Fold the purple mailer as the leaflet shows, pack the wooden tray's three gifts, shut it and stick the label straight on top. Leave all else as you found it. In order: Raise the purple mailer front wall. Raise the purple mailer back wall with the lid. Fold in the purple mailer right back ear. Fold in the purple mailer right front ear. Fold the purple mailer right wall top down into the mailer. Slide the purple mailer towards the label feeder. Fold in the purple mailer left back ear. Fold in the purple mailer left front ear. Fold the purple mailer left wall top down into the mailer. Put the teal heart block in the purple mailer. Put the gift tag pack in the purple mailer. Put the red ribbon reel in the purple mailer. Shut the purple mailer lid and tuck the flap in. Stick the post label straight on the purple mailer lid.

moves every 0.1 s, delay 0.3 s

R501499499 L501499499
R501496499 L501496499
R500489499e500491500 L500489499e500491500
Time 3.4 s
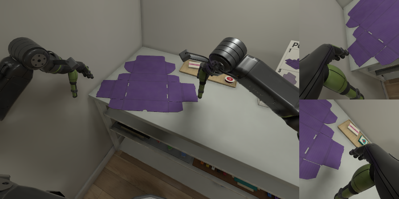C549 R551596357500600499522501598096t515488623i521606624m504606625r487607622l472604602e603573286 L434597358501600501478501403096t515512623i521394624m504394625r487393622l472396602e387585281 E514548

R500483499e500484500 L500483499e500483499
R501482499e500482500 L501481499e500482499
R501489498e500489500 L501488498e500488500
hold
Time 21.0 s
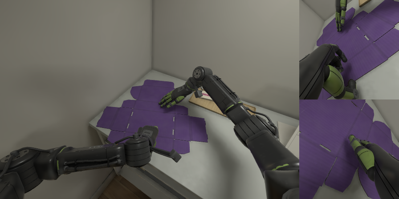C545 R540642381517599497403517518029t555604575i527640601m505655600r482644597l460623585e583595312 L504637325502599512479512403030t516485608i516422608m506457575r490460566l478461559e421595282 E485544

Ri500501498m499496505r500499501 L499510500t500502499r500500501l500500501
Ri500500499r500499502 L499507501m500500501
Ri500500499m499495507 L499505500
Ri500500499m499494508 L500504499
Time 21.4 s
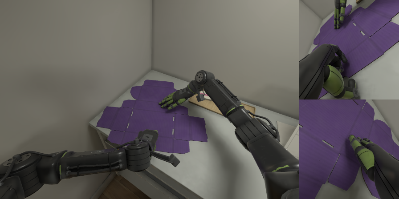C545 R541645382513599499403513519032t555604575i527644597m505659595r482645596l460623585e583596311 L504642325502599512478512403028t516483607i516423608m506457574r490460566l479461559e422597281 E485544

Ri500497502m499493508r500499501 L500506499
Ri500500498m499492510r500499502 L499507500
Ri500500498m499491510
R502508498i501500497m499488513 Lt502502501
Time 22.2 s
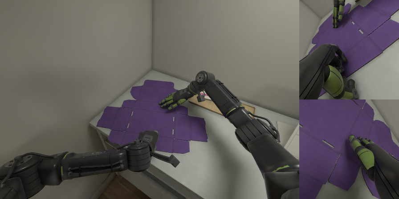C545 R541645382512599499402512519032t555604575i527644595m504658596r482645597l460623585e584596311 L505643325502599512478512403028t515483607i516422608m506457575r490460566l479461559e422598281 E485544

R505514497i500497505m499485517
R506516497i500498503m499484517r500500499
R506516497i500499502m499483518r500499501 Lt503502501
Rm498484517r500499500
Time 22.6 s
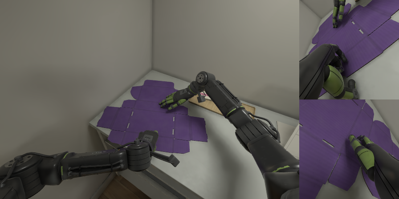C545 R542645382511599500402510519032t555604575i527644595m505658596r482645597l460623585e584597311 L505643326502599512478512403028t515483607i516422608m506457575r490460566l479461559e422598281 E485544

Rm498483518r500498501
Rr500499499 Lt503503501
Ri499498503m498482519r500498501
Rm498481519r500500499 L500506501
Rm498480520r500499499 L501504503t503503500
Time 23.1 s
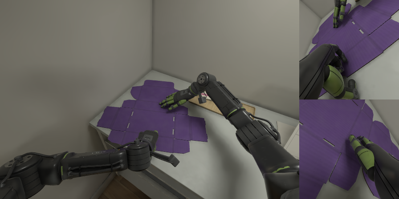C545 R542646382509600501402509518033t555604575i527645595m505658596r483645597l460623585e584597311 L505643326502599512478512403029t516483607i516422608m506457575r490460566l479461559e422598281 E485544

Ri500497504m498479520r500501496 L501504505
Rm498479521r500501497 L501504507
Rm499476523r500502495 L501504508t502501500
Ri500498503m499475524r500500499 L501504509t501500500
Rm499474524r500498503 L501504509
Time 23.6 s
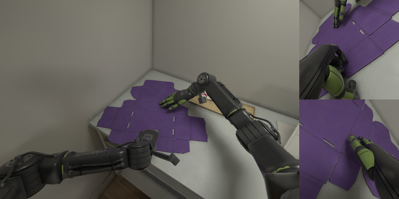C545 R542646382509600501402509518032t555604575i527645596m504658596r482646596l460623585e585597311 L505643327502599511478512403031t517485607i516422608m506457575r490460566l479461559e423598282 E485544

Rm499475523 L501504508t500499500
Ri500496504m499474524r500498504 L500504507t499499499
Ri500497503m499473524r500499502
R506515497m499473524r500500501 Lt499498499
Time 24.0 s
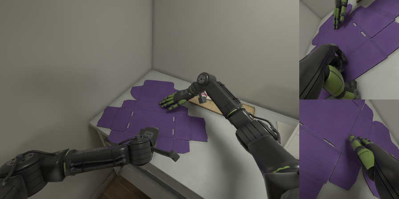C545 R542646382509600500402508518032t555604575i527645596m504658596r482645596l460623585e584597311 L506643330502599512478512403031t518485607i516422608m506457575r490460566l479461559e424597283 E485544

Ri501497503m499472524 Lt498498499
Rm499471525 Lt498497499
Rm500471525 L499503505t498497499
Ri501497503m500470525 L499500505502499500500t498496499e499498501
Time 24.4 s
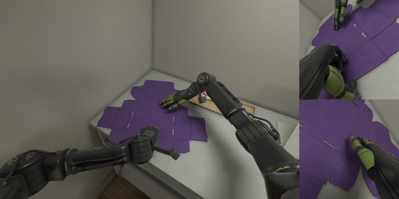C544 R542646382509600501402508518031t555604575i526644597m504657597r482645597l460623585e584597311 L506643331503599512478512403031t518486607i516422608m506457575r490460566l479461559e424597283 E485544

L499497505t497496499e499496502
Rm500470525 L500493506t497496498
Ri501497503 L500489506
Ri501497503 L500486506t498496498
Ri502498503 L500483508501500499500
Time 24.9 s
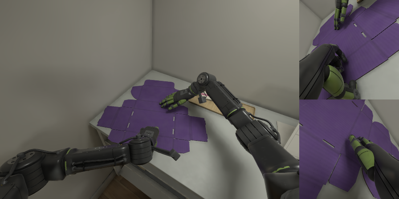C545 R542646382508600501402508519031t555604575i526643597m504656598r482645597l460623585e584597311 L506642330503599513479513403030t516485608i516422608m506457575r490460566l479461559e424596283 E485544

Rm502471524 L501480510
Rm503471524 L500484509501500500500
Ri502498502 L500492507t499496497
Ri502499501m505471524
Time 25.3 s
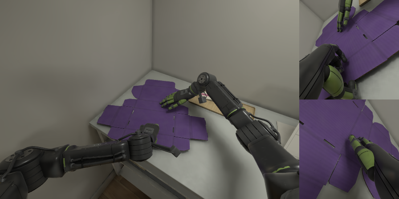C545 R542646383508600501402508519030t555604575i526643598m501655599r482645597l460623585e585597311 L506637332503599513479514403030t515484607i516422608m506457575r490460566l479461559e424594285 E485544

hold
Rm506471524
Rm507471524 L500488510502500500500
L501471517503500499500t500496497e500484509
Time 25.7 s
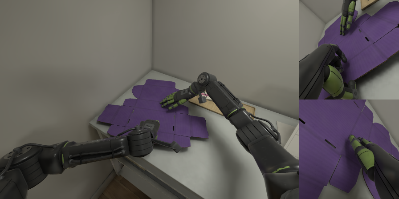C544 R542645383508600501402508520030t555604575i527643598m501655599r482645597l460623585e585597311 L506634332503599514479514403030t515484607i516422608m506457575r490460566l479461559e424593285 E485544

Ri501499501 L503461522504500499500e503478513
L503459525504499499500e505478512
Ri501499500 L503461529504499499500e507479511
Ri501500500m512472523 L504465532505500499500e507480510
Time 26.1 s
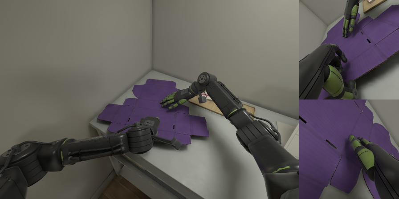C545 R542645383508600501403508521030t555604575i527643598m499655600r482645597l460623585e585597311 L506626336504599516478517404029t516484607i516422608m506457575r490460566l479461559e424588288 E485544

Rm513472523 L504469534505500499500
Rm514472523 L504472537504499499500
Rm512472523 L504475539504499500500
Ri499499500m512471524 L504477538503500500500t499501499
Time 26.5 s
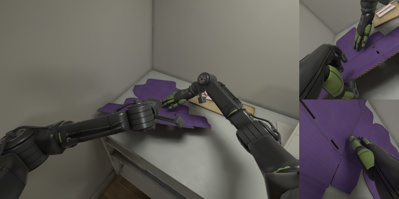C544 R542645383508600501403508522030t555604575i528643597m498655600r482645597l460623585e585597311 L508609346505597522479523405027t516482606i516422608m506457575r490460566l479461559e427579293 E485544

Rm513471524 L504481533502500499500t499502500
Rm513471524 L503485527t499503500e511483506
Ri499500500m514470524 L500496506e501488503
Ri499501500m514470524 L496509479t500502500
